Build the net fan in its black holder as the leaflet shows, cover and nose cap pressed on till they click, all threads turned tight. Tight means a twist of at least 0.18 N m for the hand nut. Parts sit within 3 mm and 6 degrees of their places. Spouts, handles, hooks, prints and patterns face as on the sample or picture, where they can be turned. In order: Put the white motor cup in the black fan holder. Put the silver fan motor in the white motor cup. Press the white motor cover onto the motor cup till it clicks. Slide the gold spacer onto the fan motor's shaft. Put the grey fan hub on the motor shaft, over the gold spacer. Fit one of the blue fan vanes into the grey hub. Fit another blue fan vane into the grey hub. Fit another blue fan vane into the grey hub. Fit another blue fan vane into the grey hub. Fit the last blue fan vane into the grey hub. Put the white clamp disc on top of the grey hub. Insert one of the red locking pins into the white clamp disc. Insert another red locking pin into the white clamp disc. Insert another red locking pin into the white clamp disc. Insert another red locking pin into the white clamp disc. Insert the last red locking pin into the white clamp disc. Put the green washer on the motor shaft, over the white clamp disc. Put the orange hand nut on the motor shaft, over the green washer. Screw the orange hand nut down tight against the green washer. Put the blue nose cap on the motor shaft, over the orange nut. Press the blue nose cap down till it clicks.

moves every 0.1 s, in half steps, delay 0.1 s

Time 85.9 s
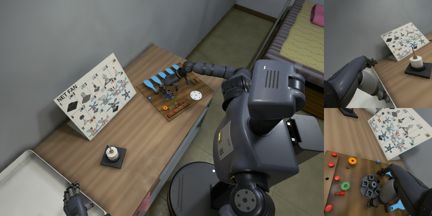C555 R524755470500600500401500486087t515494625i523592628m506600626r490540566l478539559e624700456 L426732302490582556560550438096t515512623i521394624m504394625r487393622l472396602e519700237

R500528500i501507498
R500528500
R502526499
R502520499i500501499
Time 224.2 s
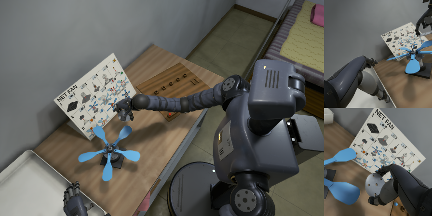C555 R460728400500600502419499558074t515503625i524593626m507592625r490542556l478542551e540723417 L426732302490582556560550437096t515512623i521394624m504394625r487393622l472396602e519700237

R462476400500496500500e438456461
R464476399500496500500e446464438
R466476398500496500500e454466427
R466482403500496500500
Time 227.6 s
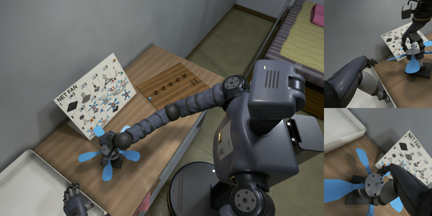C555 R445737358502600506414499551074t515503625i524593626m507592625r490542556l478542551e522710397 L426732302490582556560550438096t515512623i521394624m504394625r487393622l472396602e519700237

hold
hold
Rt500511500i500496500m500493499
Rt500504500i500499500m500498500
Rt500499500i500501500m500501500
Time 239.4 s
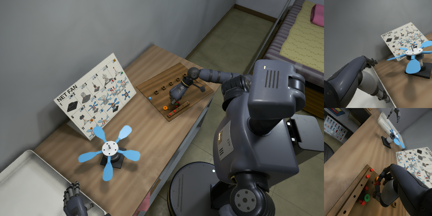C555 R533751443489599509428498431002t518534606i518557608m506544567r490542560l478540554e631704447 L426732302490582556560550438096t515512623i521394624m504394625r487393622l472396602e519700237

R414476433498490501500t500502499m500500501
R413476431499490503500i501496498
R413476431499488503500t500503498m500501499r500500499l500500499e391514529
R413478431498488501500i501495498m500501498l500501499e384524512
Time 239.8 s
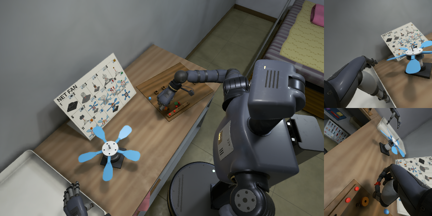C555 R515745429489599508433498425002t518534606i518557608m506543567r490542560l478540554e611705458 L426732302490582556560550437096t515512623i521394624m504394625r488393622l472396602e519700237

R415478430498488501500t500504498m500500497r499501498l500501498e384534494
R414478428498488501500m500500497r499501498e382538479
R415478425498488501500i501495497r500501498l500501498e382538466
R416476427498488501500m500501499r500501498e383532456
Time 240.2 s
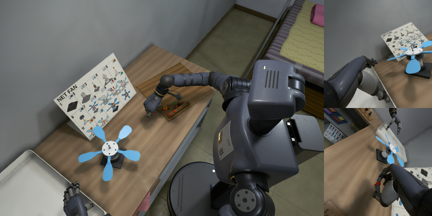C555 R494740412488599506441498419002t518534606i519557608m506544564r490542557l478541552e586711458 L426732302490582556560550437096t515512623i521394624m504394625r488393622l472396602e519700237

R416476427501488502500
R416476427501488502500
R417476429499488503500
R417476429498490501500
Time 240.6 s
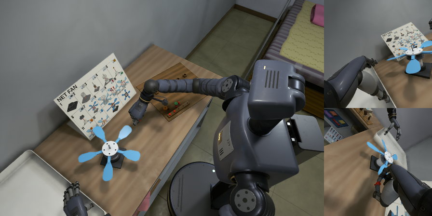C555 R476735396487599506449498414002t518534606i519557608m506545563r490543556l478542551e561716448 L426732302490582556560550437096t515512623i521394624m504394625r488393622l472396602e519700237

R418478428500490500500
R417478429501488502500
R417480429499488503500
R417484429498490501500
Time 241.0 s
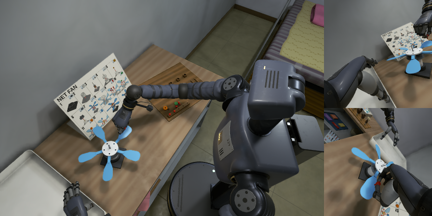C555 R461731383487599505455498411002t518534606i519557608m506545563r490543556l478542551e540713435 L426732302490582556560550437096t515512623i521394624m504394625r487393622l472396602e519700237

R420490432498492501500
R429502440499494503500
R445514452
R467526472
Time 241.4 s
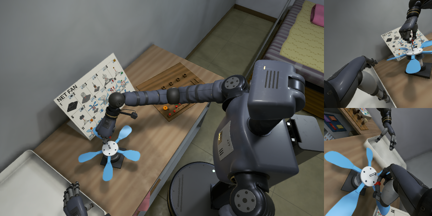C555 R442730367487599503461498408002t518534606i519557608m506545563r490543556l478542551e525707420 L426732302490582556560550438096t515512623i521394624m504394625r487393622l472396602e519700237

R485530490
R497522499500500500500t501502499i501496498
Rt500501500i500498499m500500501r500500501l501499501
Rm500499502r500499502l501499502
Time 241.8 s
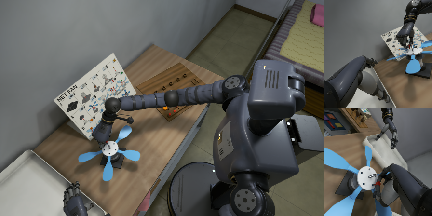C555 R439735365487599503461498408002t518534606i519557608m506545563r490543556l478542551e522706416 L426732302490582556560550437096t515512623i521394624m504394625r487393622l472396602e519700237

Rt500501499m500499503r500499503l501499503
Rm500499503
hold
hold
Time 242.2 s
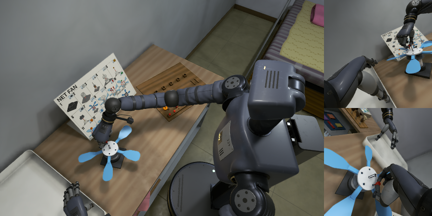C555 R439735365487599503461498408002t518534606i518558608m506544566r490542559l479541554e523706416 L426732302490582556560550438096t515512623i521394624m504394625r488393622l472396602e519700237

R501506502497500499500
R503510501m500500501r500499501l500499501
R502512499497500499500
R500508500
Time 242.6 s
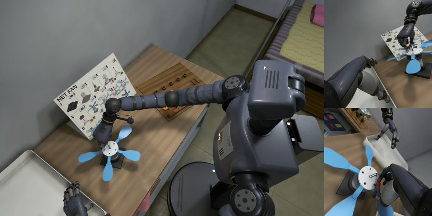C555 R439736365487599502461497408002t518534606i518558608m506544567r490542560l479541554e523707416 L426732302490582556560550438096t515512623i521394624m504394625r487393622l472396602e519700237

R500508500
R500508500
R500510500
R500508500
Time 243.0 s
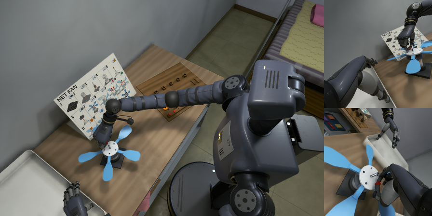C555 R439738365487599501461496408002t518534606i518558608m506544568r490541560l478540555e523707415 L426732302490582556560550438096t515512623i521394624m504394625r487393622l472396602e519700237

R500506500
hold
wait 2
R500500500i500498499
R500502500t500500501i500499500
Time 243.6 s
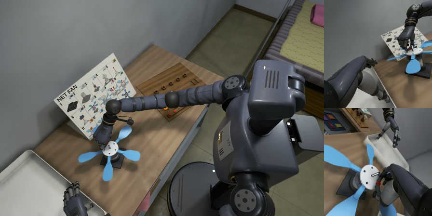C555 R439739365487599501461496408002t518534606i518558608m506544568r490541560l478540555e524708415 L426732302490582556560550438096t515512623i521394624m504394625r488393622l472396602e519700237

Rt500498500i500501500
Rt500497500i500503500
Rt500496499i499504499
Rt500496500i499507500m500500502r500500501l500500501
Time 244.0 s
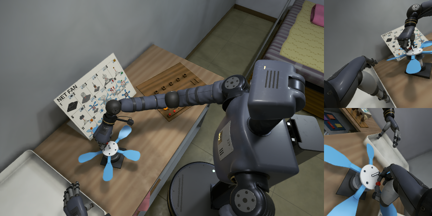C555 R439739365487599501461496408006t518531606i518560608m506544568r490541560l478540555e524708415 L426732302490582556560550438096t515512623i521394624m504394625r488393622l472396602e519700237

Rt500499500i500505500r500500502l500500502
Ri500502500m500500504
Rm500500504r500500502l500500502
R501496502t499498500i499501500r500500502
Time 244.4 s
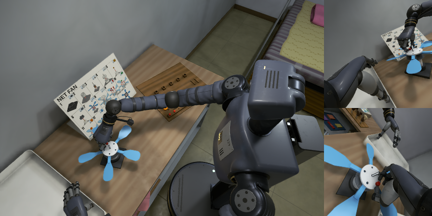C555 R439739365487599501461496408010t518529606i518565608m506543571r490541562l478540557e524708415 L426732302490582556560550438096t515512623i521394624m504394625r487393622l472396602e519700237

R501484502m500500502r500500502l501500502
R501470502r500500502
R511460508
R525456521500502500500r500499501l500499501
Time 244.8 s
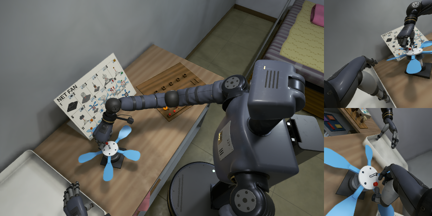C555 R439736365487599501461496408012t517527606i517566608m506543574r490541564l479540559e523707416 L426732302490582556560550438096t515512623i521394624m504394625r487393622l472396602e519700237

R548468538500506500500r500499501
R566484555500508500500
R578500565500510500500
R582510569500512500500
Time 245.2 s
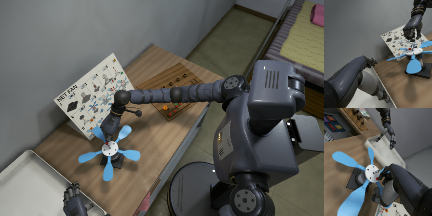C555 R450729374487599502457496410013t517527606i517566608m506543574r490540566l478539560e529710425 L426732302490582556560550438096t515512623i521394624m504394625r487393622l472396602e519700237

R584518568502512499500
R582520569501512497500
R582524569499512498500
R582526569500512500500e601512553
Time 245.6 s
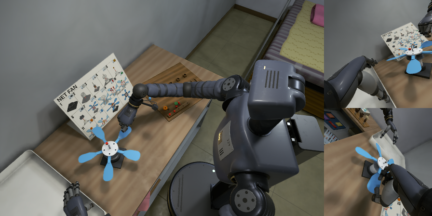C555 R468733389487599504449496414013t517527606i517566608m506543574r490540566l478539560e547715439 L426732302490582556560550438096t515512623i521394624m504394625r487393622l472396602e519700237

R584526568502512499500
R582526568502512499500
R582526568499512498500
R582526568499514498500
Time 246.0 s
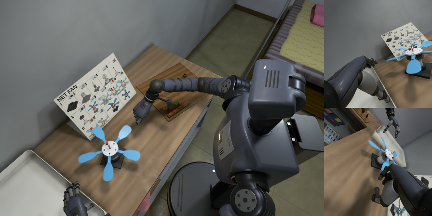C555 R486738403487599505442497419013t517527606i517566608m506543574r490540566l478539560e569716451 L426732302490582556560550438096t515512623i521394624m504394625r487393622l472396602e519700237

R582526569502514499500
R582526569502512499500e614460530
R583526567502512499500e611460517
R583526567502512499500e611462504
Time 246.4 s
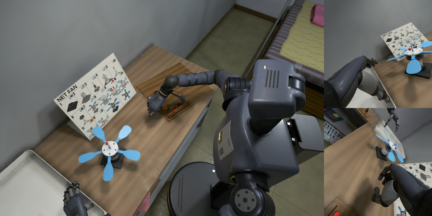C555 R503744418488599506434497425013t517527606i517566608m506543574r490540566l478539560e594709460 L426732302490582556560550438096t515512623i521394624m504394625r487393622l472396602e519700237

R583528567502512499500e610470489
R582532568501512497500e606480473
R581536566501512497500
R577538563502512499500
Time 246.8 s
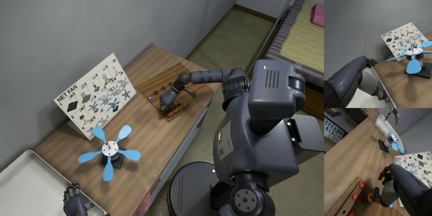C555 R518749431488599508428497430013t517527606i517566608m506543574r490540566l478539560e617702458 L426732302490582556560550438096t515512623i521394624m504394625r487393622l472396602e519700237

R565540554502508499500
R552538542
R533536528499502498500
R519532515
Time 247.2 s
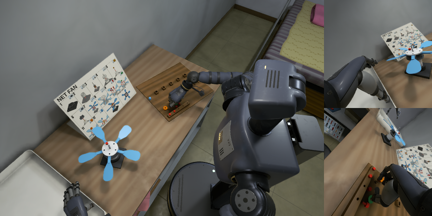C555 R533757443489599509424497435013t517527606i517566608m506543574r490540566l478539560e632701450 L426732302490582556560550438096t515512623i521394624m504394625r487393622l472396602e519700237

R508520507
hold
hold
hold
R499510498
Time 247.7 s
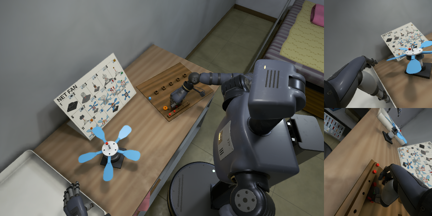C555 R535761444489599509424497435013t517527606i517566608m506543574r490540566l478539560e633701448 L426732302490582556560550438096t515512623i521394624m504394625r487393622l472396602e519700237

R502522499
R502524499
R502518499
R500510500
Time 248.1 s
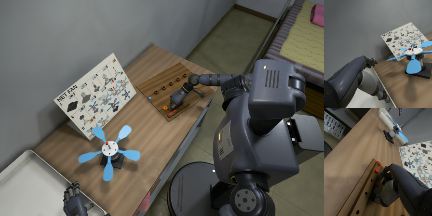C555 R535764444489599509424497435013t517527606i517566608m506543574r490540566l478539560e633702447 L426732302490582556560550438096t515512623i521394624m504394625r487393622l472396602e519700237

hold
hold
hold
Rt501505500i501495499
hold
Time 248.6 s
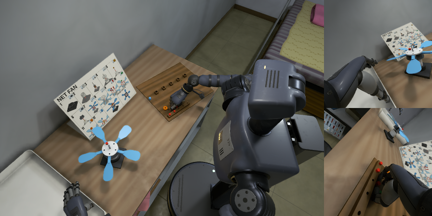C555 R535766444489599509424497435012t517527606i517566608m506543574r490540566l478539560e633703447 L426732302490582556560550438096t515512623i521394624m504394625r487393622l472396602e519700237

Ri501495500
Rt500502500i500495500
Ri500495500
Rt500502500i501495500
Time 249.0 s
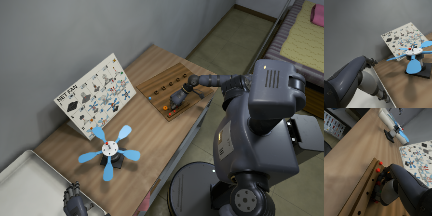C555 R535766444489599509424497435004t518532606i518560608m506543574r490540566l478539560e633703447 L426732302490582556560550438096t515512623i521394624m504394625r487393622l472396602e519700237

Rt500499500i500499500
Rt500501499i500498499m500500499r500500499l501501499
Rt500504497i500497497m500500497r500500497l501500497
Rl501500497
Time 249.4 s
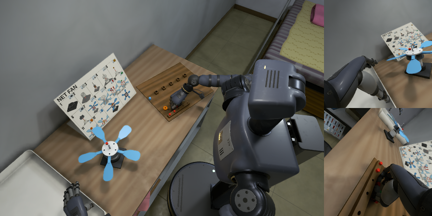C555 R535766444489599509424497435003t518533606i518557608m507543573r490540565l479539559e633703447 L426732302490582556560550438096t515512623i521394624m504394625r487393622l472396602e519700237

Rt501504499i501495498m500500497r500500497l501500497
Rm500500497r500500497l501500497
Rt500503499m500500497r500500497
Rm500500497r500500497l500500498
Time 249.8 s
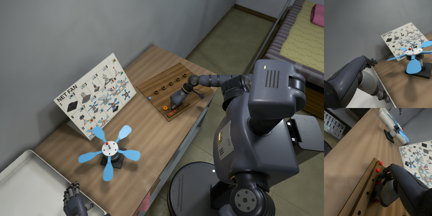C555 R535766444489599509424497435002t518534606i519557608m507544569r490540561l479539555e633703447 L426732302490582556560550438096t515512623i521394624m504394625r487393622l472396602e519700237

hold
R502490499m500500497r500501497l500501498
R502472499
R494458494500502500500m500500497
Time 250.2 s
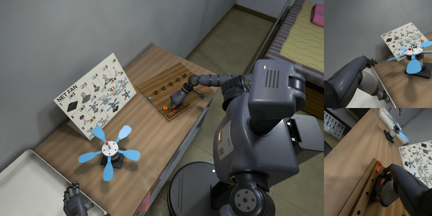C555 R535764444489599509424497435001t518534606i519557608m507544566r491540558l479540553e633703447 L426732302490582556560550438096t515512623i521394624m504394625r487393622l472396602e519700237

R480452484500504500500m500501498r499501499l500501499
R462450468500510500500
R445452452500516500500
R433456438500522500500m500501499r500502499l500501499
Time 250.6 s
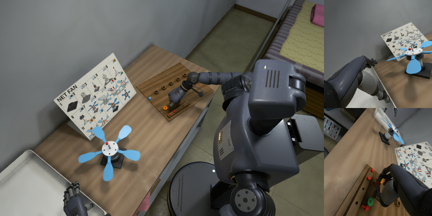C555 R530754439490599509421497439002t518534606i519557608m507544563r490541557l479541552e632701449 L426732302490582556560550438096t515512623i521394624m504394625r487393622l472396602e519700237

R426460433500526500500e429548511
R422464431500528500500e412560502
R422468431500528500500e400566490
R422468431500528500500e388566478
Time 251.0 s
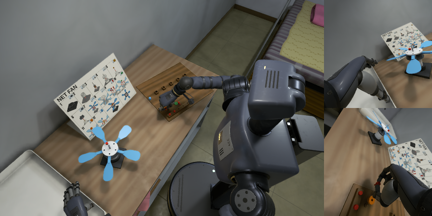C555 R516747427492599511412498453002t518534606i519557608m507545562r490543556l478542551e617710452 L426732302490582556560550438096t515512623i521394624m504394625r487393622l472396602e519700237

R422470431498530501500e381568464
R419470430499530503500e374562452
R419470430501528502500e371554437
R419468430500528500500
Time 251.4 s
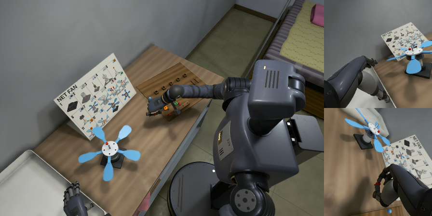C555 R497740411494599513403498475002t518534606i519557608m507545562r490543556l478542551e592724445 L426732302490582556560550437096t515512623i521394624m504394625r488393622l472396602e519700237

R421470429500528500500
R421470429501528502500
R421470429501528502500
R422470431500528500500
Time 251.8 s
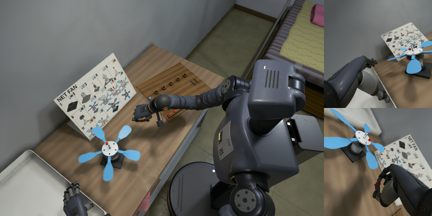C555 R481734396497599514400498496002t518534606i519557608m507545562r490543556l478542551e565731429 L426732302490582556560550438096t515512623i521394624m504394625r487393622l472396602e519700237

R422470431498528501500
R423472428498526501500e402462444
R423474428500526500500e399440468
R420476432501528502500e402430469
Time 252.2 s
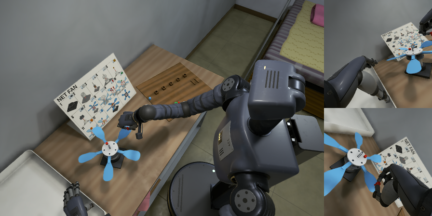C555 R464728380500599514401498516002t518534606i519557608m507545562r490543556l478542551e543726413 L426732302490582556560550438096t515512623i521394624m504394625r487393622l472396602e519700237

R420480432501528502500e417436442
R422490431500526500500e435446421
R424500430498524501500e443444424
R435518437499518503500e454444448
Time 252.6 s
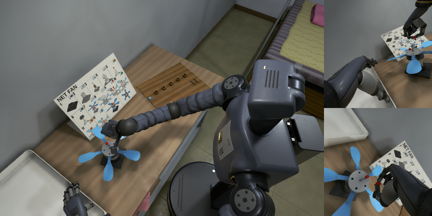C555 R447725366504599514407498536002t518534606i519557608m507545562r490543556l478542551e525712401 L426732302490582556560550438096t515512623i521394624m504394625r488393622l472396602e519700237

R450536457499510503500e468454474
R472546477498506501500e483472493
R489544492e493488508
R497532499e498498513
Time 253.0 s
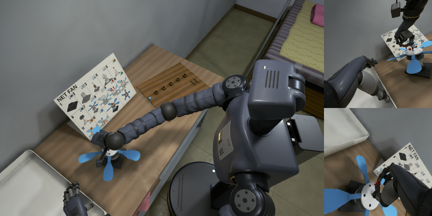C555 R438731357504599514410497543002t518534606i519557608m507545562r490543556l478542551e517702393 L426732302490582556560550438096t515512623i521394624m504394625r487393622l472396602e519700237

R500516500e500500509
hold
hold
hold
hold
